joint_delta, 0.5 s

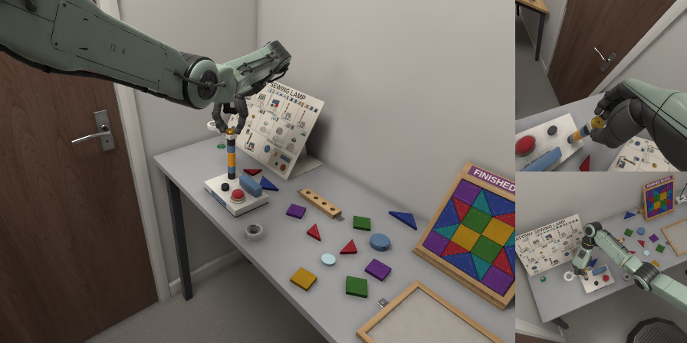R joints 1 53 39 38 -99 -99, 724 106 223, 0 3 -100, -20 98 3, 28, tips 20 32 149, 31 79 150, 9 80 150, -13 48 80. Torso joints 837. Base. Camera -82 -475 704, 72 43 -54, 52 -85 2

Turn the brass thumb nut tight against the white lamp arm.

R503476550503505554478t500506499i500492500m500494500r500500500 B500500500
